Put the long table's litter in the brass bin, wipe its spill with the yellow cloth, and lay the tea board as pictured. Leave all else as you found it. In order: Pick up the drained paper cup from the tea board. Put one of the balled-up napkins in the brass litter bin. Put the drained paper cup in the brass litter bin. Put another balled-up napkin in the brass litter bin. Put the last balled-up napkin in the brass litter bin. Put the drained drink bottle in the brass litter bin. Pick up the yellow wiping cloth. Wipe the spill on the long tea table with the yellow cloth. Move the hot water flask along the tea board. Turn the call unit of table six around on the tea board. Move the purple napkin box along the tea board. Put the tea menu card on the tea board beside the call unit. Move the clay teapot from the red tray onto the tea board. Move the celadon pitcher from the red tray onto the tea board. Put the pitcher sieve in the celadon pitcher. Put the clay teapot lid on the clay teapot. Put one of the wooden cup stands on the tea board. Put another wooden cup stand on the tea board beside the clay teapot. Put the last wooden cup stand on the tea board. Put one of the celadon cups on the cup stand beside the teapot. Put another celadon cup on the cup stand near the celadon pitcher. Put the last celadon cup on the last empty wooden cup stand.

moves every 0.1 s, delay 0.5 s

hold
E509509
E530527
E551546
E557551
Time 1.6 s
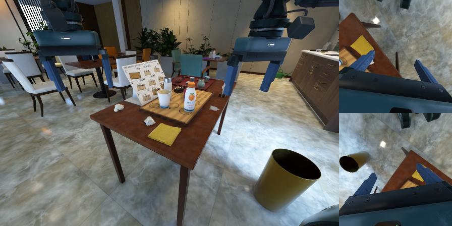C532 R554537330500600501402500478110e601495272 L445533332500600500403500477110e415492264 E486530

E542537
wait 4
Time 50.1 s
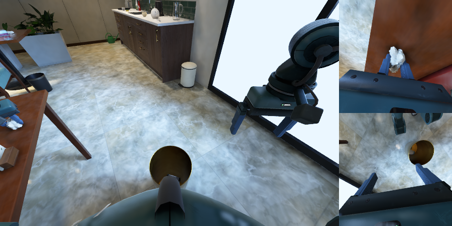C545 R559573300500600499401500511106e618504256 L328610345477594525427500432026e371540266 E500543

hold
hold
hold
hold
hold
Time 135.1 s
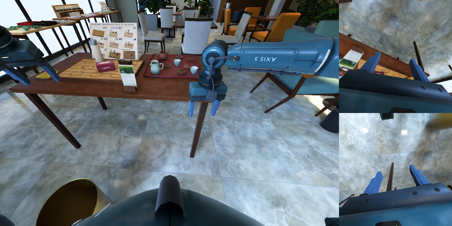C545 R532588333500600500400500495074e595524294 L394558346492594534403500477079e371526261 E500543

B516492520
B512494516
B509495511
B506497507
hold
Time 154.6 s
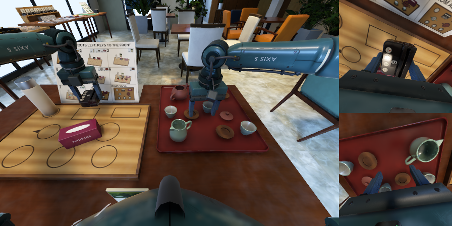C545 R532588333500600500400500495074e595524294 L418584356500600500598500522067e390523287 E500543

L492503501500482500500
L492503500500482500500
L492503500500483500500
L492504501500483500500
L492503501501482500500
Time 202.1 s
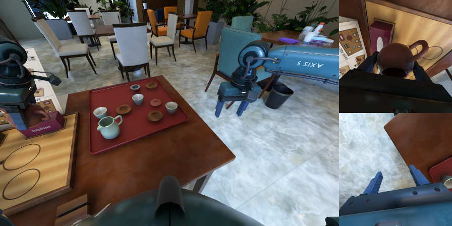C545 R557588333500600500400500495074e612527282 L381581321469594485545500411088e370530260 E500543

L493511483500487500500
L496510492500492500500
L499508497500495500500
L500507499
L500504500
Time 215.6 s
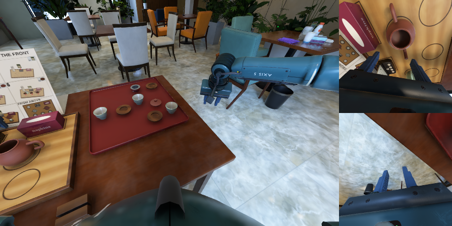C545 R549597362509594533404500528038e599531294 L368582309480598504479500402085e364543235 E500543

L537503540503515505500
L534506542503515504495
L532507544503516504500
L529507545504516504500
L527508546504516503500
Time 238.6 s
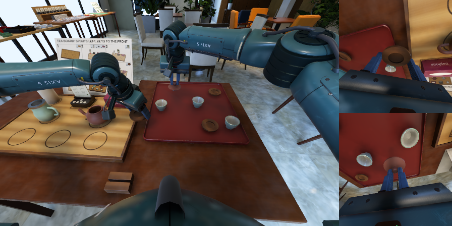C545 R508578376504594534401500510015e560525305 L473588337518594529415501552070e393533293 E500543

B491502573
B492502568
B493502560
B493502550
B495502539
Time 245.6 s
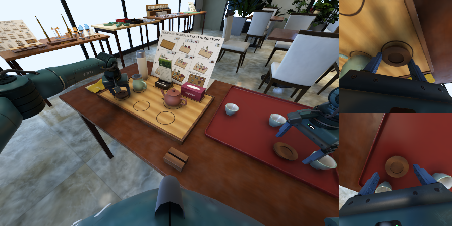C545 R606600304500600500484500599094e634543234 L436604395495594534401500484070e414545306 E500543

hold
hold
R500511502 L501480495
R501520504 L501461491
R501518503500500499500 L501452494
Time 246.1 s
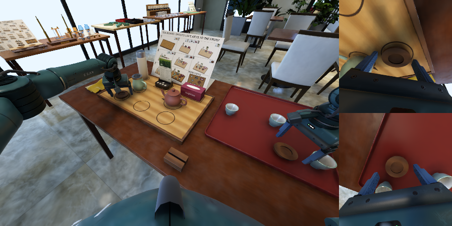C545 R606600304500600500484500599094e634543234 L436605395495594534401500484094e414545306 E500543

R500512501 L501456498
R500508500 L501465500
R500504500500500500470 L500476499
L499485500500500501500
L500490500
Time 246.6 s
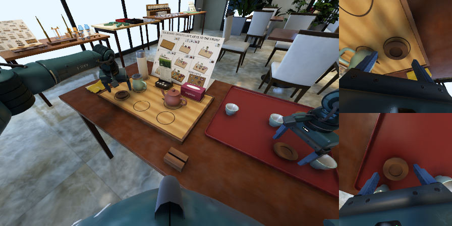C545 R606606305500600500484500599094e634543236 L436591392495594534401500484094e411538304 E500543

L501495500
L500497500
hold
hold
hold
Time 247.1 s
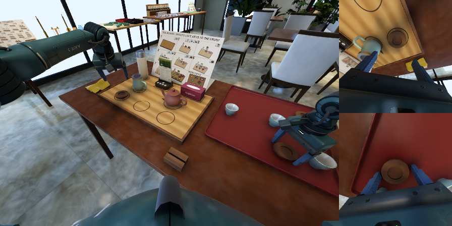C545 R606609305501600500484500599074e634543236 L436579392494594534401499484094e412533304 E500543

R490486504501496500490
R477473509501491500500
R463477513500487500500e495487528
R454488517500484500500e491483539
R451494519500483500500
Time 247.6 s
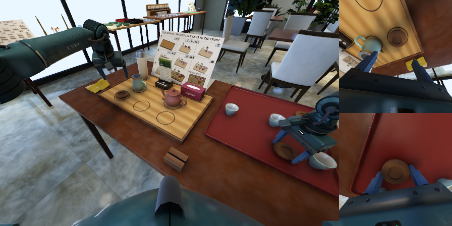C545 R606609305501600500484500599071e634543236 L437578392494594534401499484094e412532304 E500543

R450494519500483500500
R450494518500483501500
R450494519500483501500
R450495519500483501500e472487543
R449495518500483500500
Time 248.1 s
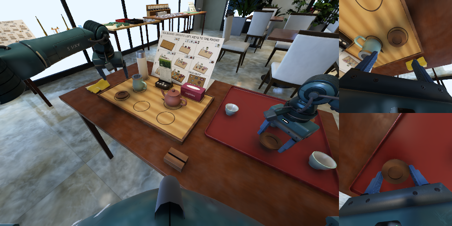C545 R586599313501600501460500592071e630536252 L436578392494594534401499484094e412532304 E500543

R450494519501483500500
R450494519501483501500
R450494518500483501500
R450494518500483500500
R451495518500483500500e458495526
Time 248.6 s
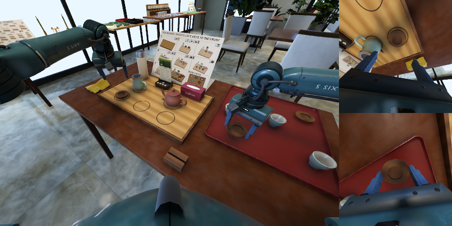C545 R558597324500600500433500574071e616530277 L437578392494594534401499484094e412532304 E500543

R450495519500483501500e456496523
R450494519501483501500
R450495519501483500500
R450497518500483500500
R452499517500483500500
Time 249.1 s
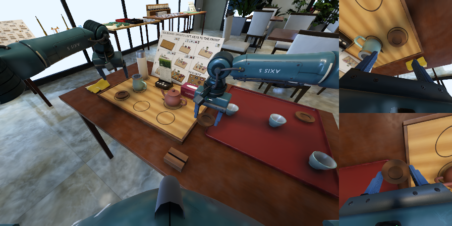C545 R531594334500600500413500549071e595528296 L436578392494594534401499484094e412532304 E500543

R463501514501487501500
R477504509501492501500
R489506505501496500500
R494506503
R498504502
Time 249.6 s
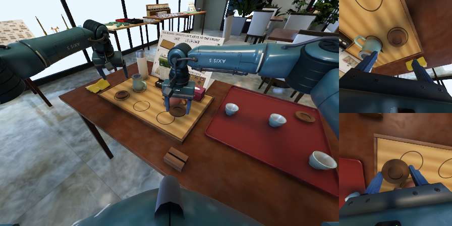C545 R504592345500600500402500518071e568529305 L437578392494594534401499484094e412532304 E500543

R500502500
R500501500
hold
hold
hold
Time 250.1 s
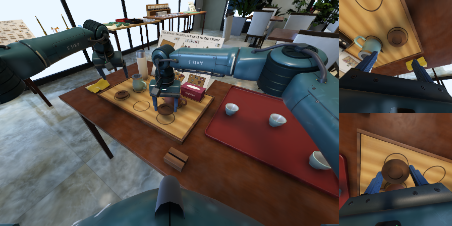C545 R497594348500600501401500510071e560532307 L436578392494594534401499484094e412532304 E500543

R500508501499500500500
R499517503
R499521503499500500500
R500519502
R500514501
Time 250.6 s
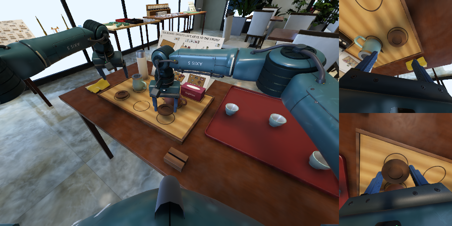C545 R497594348500600501401500510071e560532307 L436578392494594534401499484094e412532304 E500543

R500509500
R500505500
R500503500500500500523
hold
hold
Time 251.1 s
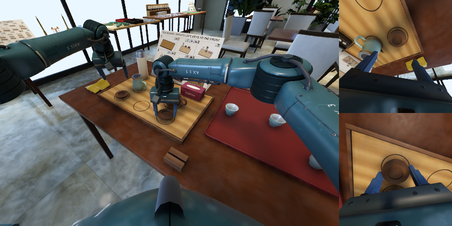C545 R497604349500600499401500510071e558537307 L436578392494594534401499484094e412532304 E500543

hold
hold
hold
hold
hold
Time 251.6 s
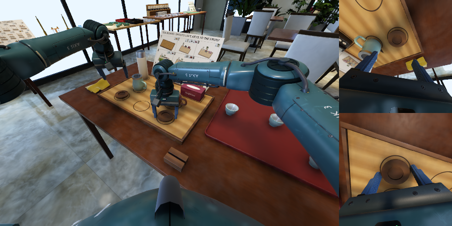C545 R497605349500600499401500510091e558538307 L436578392494594534401500484094e412532304 E500543

R511484500502503500500 L500487500
R523469501503507500500 L500474500
R536469502504511500500e535476494 L501468500500500499500
R545479502505514499500 L501470500
R551483502505515498500 L500474500
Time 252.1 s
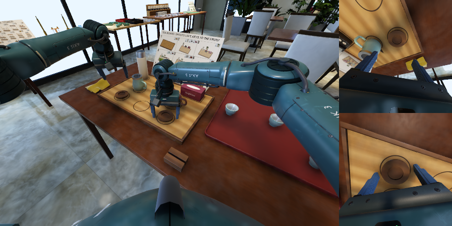C545 R497605349500600499401500510094e558538308 L436578392494594534401500484094e412532304 E500543

R551483502505515498500 L500478500
R550483502505515498500 L500485500
R551484502505515497500 L500490500
R551484502505514497500 L500495500
R551483501504514497500
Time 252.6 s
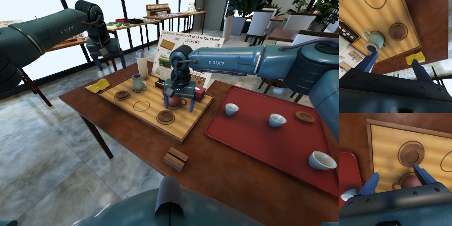C545 R517592349502600507405500531094e578528303 L437563392495594534401500484094e415526304 E500543

R551483501504515497500e528490479 L500499500
R552484502504515496500e525491479
R553487502504515496500e524494479
R554491501504515496500
R553496501504514496500
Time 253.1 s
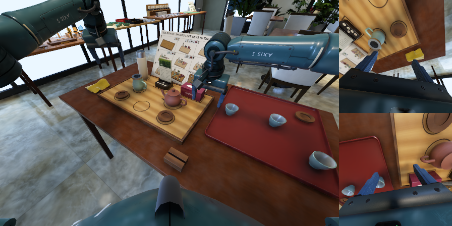C545 R545583350510598516417499555094e597523293 L437558392495594534401500484094e417523304 E500543

R553500501503514495500
R553504501503515495500
R554508501503515495500
R553512500503515495500
R552514500503515494500
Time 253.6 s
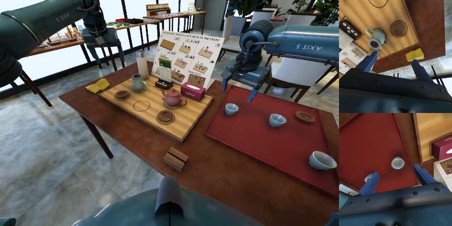C545 R574577350521596519436499576094e610520281 L437558392495594534401500484094e417523304 E500543

R551514500502515494500e508507492
R551515500502514495500e506505494
R552515500502514494500
R551515500501514494500
R551515500501515494500
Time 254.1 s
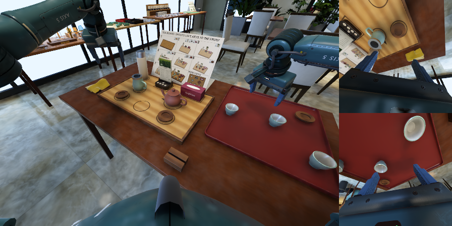C545 R603581350535592516460500591094e618525274 L437558392495594534401500484094e417523304 E500543

R552515499501515494500
R551515499501515494500
R548515499501514494500
R536514499500510496500
R522512500500506497500
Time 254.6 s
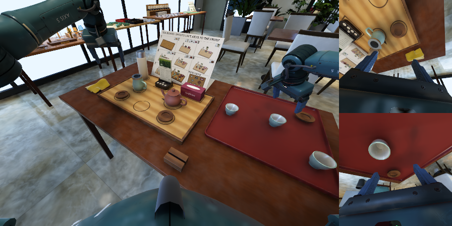C545 R632590349548588506486500599094e620529272 L437558392495594534401500484094e417523304 E500543

R511509500500504498500
R506507500
R503504500
R501502500
hold
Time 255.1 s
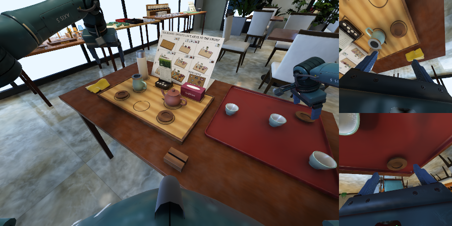C545 R654598348555583495508500600094e617535277 L437558392495594534401500484094e417523304 E500543

hold
R509510502
R517520504501500500500
R515519503
R508511501
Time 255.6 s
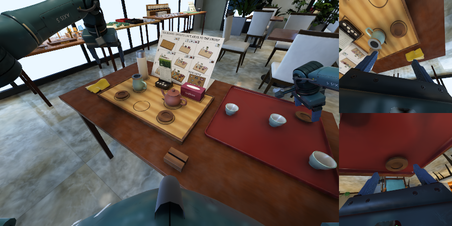C545 R655600348556583494510500600094e617536278 L437558392495594534401500484094e417523304 E500543

R504505500
R502504500
R501502500
hold
R500499500500500499470
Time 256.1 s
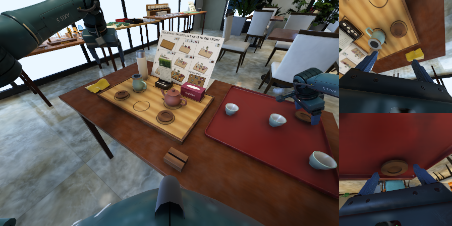C545 R661607349556583495510500600094e615540281 L437558392495594534401500484094e417523304 E500543

hold
R500500500500500500500
hold
hold
hold
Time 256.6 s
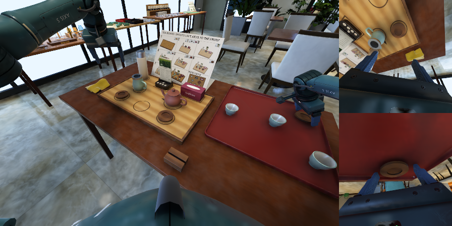C545 R662608349556582495510500600089e615541281 L437558392495594534401500484094e417523304 E500543

hold
R500500500500500500490
hold
hold
hold
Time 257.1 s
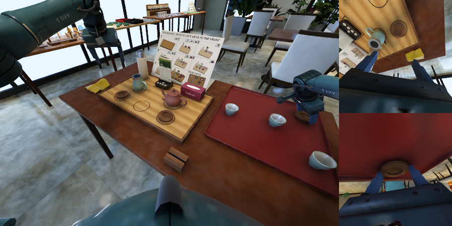C545 R662607349556582495510500600070e615541281 L437558392495594534401500484094e417523304 E500543

hold
R490484501500496500500
R478469503499492500500
R466469504499488500500e508478487
R456480505499484500500e507482488
